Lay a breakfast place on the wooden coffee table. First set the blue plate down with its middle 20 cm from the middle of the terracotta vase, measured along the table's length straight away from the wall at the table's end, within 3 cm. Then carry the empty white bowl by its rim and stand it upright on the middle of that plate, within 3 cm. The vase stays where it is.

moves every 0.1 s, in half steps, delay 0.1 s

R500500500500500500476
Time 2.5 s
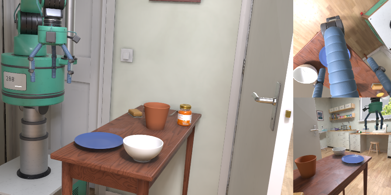C512 R410551535500600500405500532128e368391620

R501502501500500497500
R503508503499498493500
R507520507496496487500
R511534512495494480500
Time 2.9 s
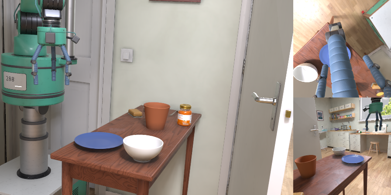C512 R410552535503600499405503531104e367391620

R515544516496494471500
R516550518496492466500
R518554519493490463500
R519554518492492461500
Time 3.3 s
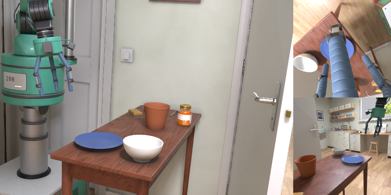C512 R414562539524597497406524525104e364393619

R518554519492492461500
R518556519492490461500
R518556519492490461500
R522558518492492461500
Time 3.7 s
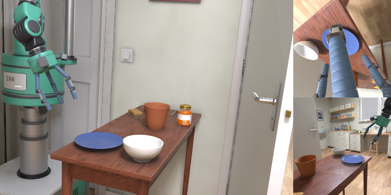C512 R418574543549587495415549517104e359403617

R526562517492492461500
R529566520493490460500
R530564518492492461500
R530560516492494467500
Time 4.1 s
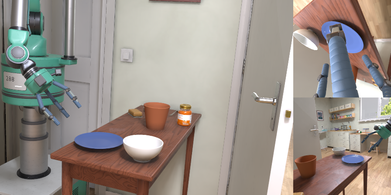C512 R423588547571570495430571509104e355421612

R526546511494496476500
R518532508496498484500
R510516505498500489500
hold
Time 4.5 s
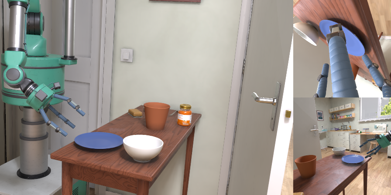C512 R428597549581559495442581504104e355437606

hold
R501500501
hold
hold
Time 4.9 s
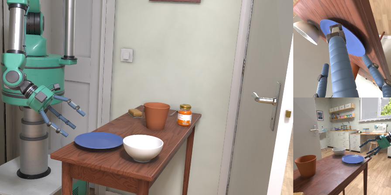C512 R428597549582557495443582504104e355439606

R501506510
R502516517
R511532517
R521542511
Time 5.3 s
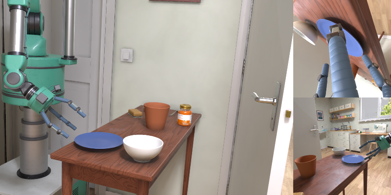C512 R429599552582557495443582504104e355440606

R528540507
R531528501
R527516500
R521506497
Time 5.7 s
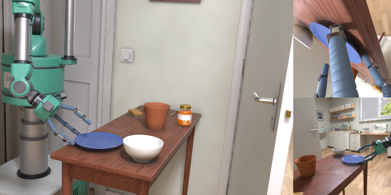C512 R435607553582557495443582504104e359447604

R511500501
R506500500500498500460
R500500500500498500460
R500500500500500500460
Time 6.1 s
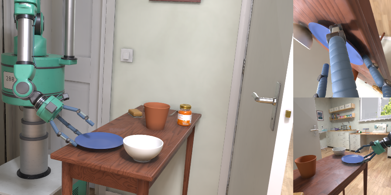C512 R437607552582557495443582503104e361448604

hold
R503500500500500500460
R501498499500500500460
R500498500500500500460
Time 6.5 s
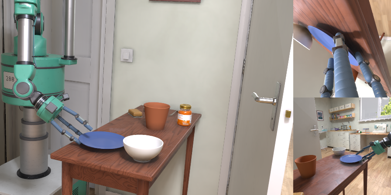C512 R437608553582558495443582503061e361448604

R500498500500500500460
R500498500500500500472
R500498500
hold
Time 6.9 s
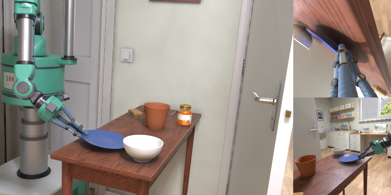C512 R437608552582558495442582503010e361447604

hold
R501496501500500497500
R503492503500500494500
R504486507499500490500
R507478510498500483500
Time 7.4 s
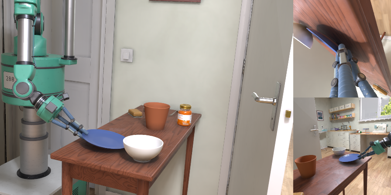C512 R437607553583556495444583504010e361448604

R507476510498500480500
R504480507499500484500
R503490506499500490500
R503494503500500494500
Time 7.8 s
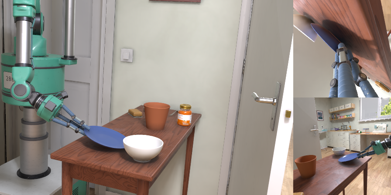C512 R439603555588548495453588503015e360449605

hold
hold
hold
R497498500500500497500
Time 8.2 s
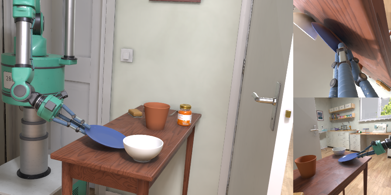C512 R439603555589546495454589503015e360450605

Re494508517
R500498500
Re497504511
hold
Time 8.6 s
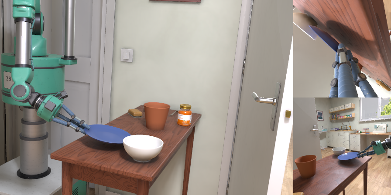C512 R439603555589546495454589503010e359450605

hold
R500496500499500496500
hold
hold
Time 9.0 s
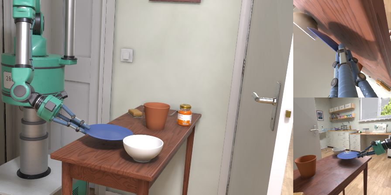C512 R439603555589545495455589503010e359451606

hold
hold
R505498506
R512498516
R526498531
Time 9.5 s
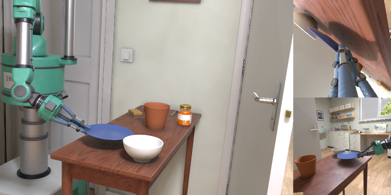C512 R440603556589545494455589503010e359451606

R539498543
R556500555
R571498560501498499500
R581496556
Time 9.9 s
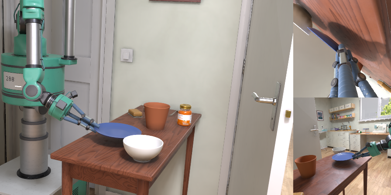C512 R450603565589546494454589503010e365450611

R584500548
R580506540
R574512533499500499500
R550524522
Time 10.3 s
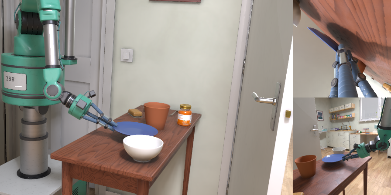C512 R467604575588546495454589503010e376450618

R528530513
R511526503
R503516500
R499506499500500497500
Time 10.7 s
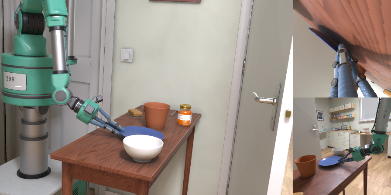C512 R473610577588547494453588503010e382455619

Re511494482
Re511492482
hold
hold
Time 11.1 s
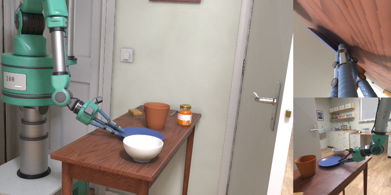C512 R473611577588546494454589503010e383456617

R500500500500500500516
hold
hold
hold
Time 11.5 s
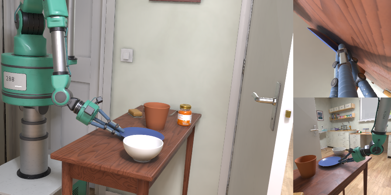C512 R473611577588547494453588503010e384456616

hold
hold
hold
hold
R490498501
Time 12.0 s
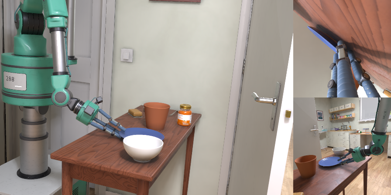C512 R473611577588546494454589503026e383456616

R477496502
R459494500501500501500
R451488494501500504500
R467470473501500516500
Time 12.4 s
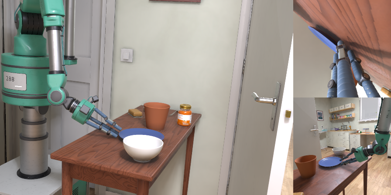C512 R467610577588547495453588503026e381454616

R492448450500500527500
R512436433501498534500
R517438427503498538524
R522446420503498538500
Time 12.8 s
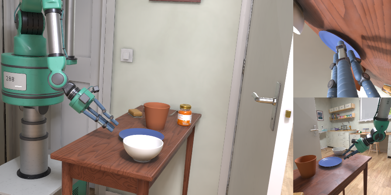C512 R465599566578563495437578504026e378440617

R522458415503500538500
R522474412503500536500
R524482416500500533500
R522490420500500530500
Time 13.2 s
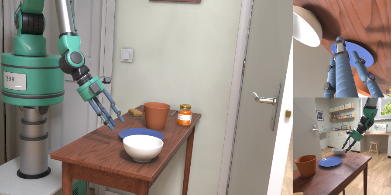C512 R469592549559581497420559505050e385426611

R520494422500500527500
R520498424500500527500e541508462
R519498429502500526500
R517496433500502524500
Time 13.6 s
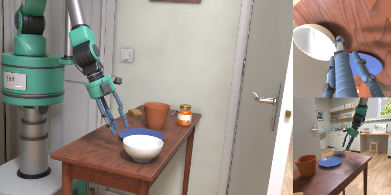C512 R474591532542591498409542505050e395425601

R511502450501502518500
R507498469499500511500
R502496485
R499500496499500501500
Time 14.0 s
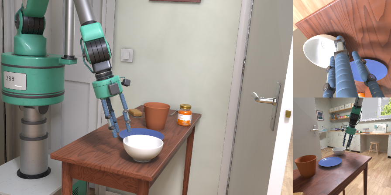C512 R476590522531595499405531506050e401428596

R499500501
hold
R500500500
R501510501
R504522502
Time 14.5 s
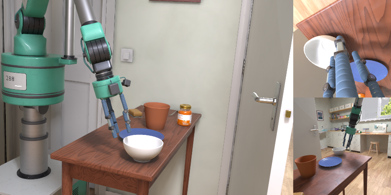C512 R476591522531595498405531506050e401429596

R508538503
R513548502
R514544501
R510532502
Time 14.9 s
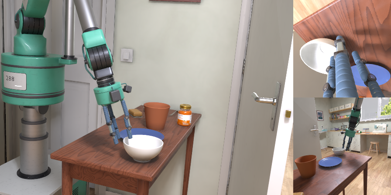C512 R478598523531595498405531506050e403434594

R506514500
hold
hold
R500498500500500500460
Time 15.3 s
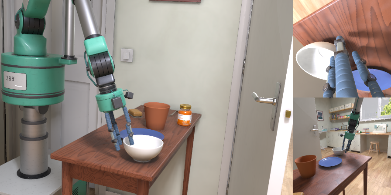C512 R479603523531595498405531506050e405438593

R500500500500500500460
R500500500500500500460
hold
hold
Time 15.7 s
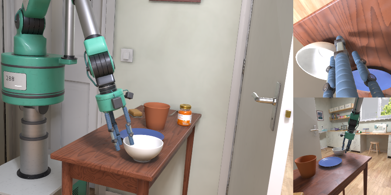C512 R479603523531595498405531506049e405438593

R499500501500500500460
R499498501500500500478
R500498500
R500496500
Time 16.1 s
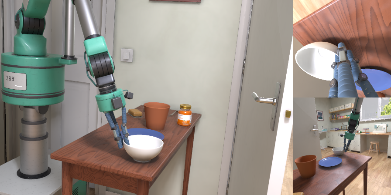C512 R479603523531595498405531506016e405437593

R500488500
R500476503
R502458514
R500448527
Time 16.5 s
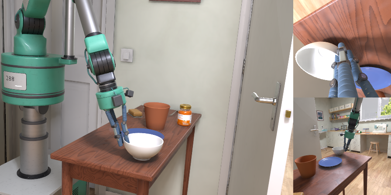C512 R479600523530595498405530506016e405436594

R500454530
R500470524
R499488514
hold
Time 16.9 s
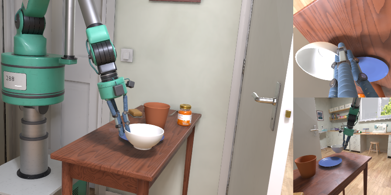C512 R479592529530595498405530506016e404428599

R499496499
hold
hold
hold
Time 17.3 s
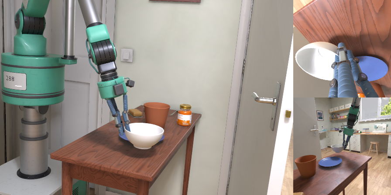C512 R479592529530595498405530506016e403428599

R499496511
R500496527500500497500
R499496550
R498496572500500497500
R499494593
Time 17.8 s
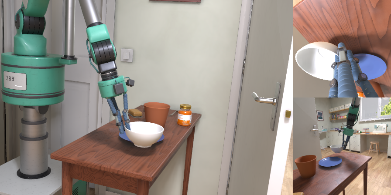C512 R479592534531595498405531506016e403425601

R497496606
R498498610503498497500
R498498610
R498506602
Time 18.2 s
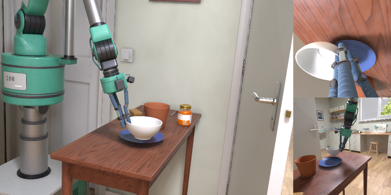C512 R479592556532595498405532506016e404418612

R499516588
R499532561
R498540534
R498534513
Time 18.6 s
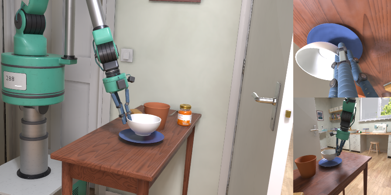C512 R479596574532595499405532506016e406417621

R500520503
hold
hold
R500498500
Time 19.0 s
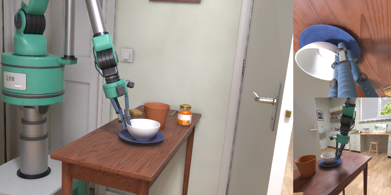C512 R478601576532595499406532506016e407421620

hold
R500500500500502500526
hold
hold
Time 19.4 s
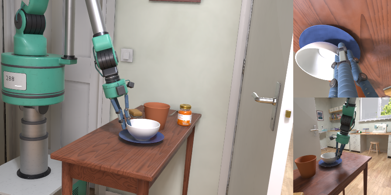C512 R478601576532595499405532506016e407421620

hold
hold
hold
R500498500
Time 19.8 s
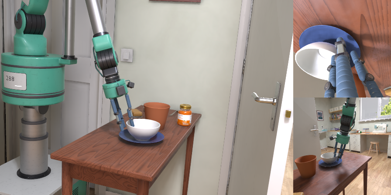C512 R478601576532595499405532506042e407421620

R497490500
R493478501
R486456502
R479436500500500500538
